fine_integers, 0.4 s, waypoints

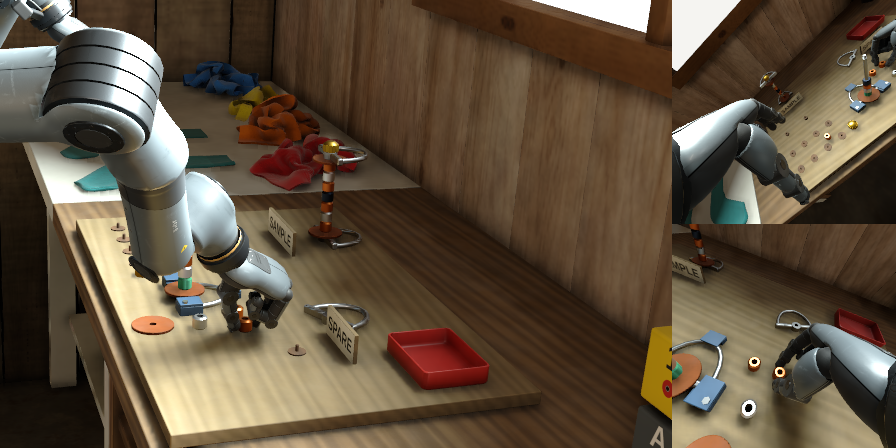R 568 -78 35, -5 34 -94, 99 -7 -8, 6, tips 16 30 123, 25 60 125, 6 44 65, -13 42 57. L 441 300 240, -1 0 -100, -99 16 1, 96, tips 17 13 122, 29 -106 123, 6 -107 125, -18 -107 121. Base. Camera 116 -1359 630, 39 87 -32, 92 -39 7
56821,-7762,3547,-20893,-19211,-2828,606,1596,2972,12317,2467,6012,12499,560,4445,6496,-1349,4224,5725,44088,30028,24017,20299,-23891,-102,9600,1693,1270,12194,2906,-10600,12348,560,-10692,12459,-1799,-10701,12100,0,0,0

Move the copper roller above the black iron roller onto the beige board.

56862,-7793,3682,-20902,-19206,-2812,1196,1649,2480,12328,2531,6612,12509,560,4450,6578,-1349,4186,5898,44113,30035,24014,20299,-23891,-106,9600,1694,1267,12195,2906,-10600,12348,560,-10692,12459,-1799,-10701,12100,-1,2,-1
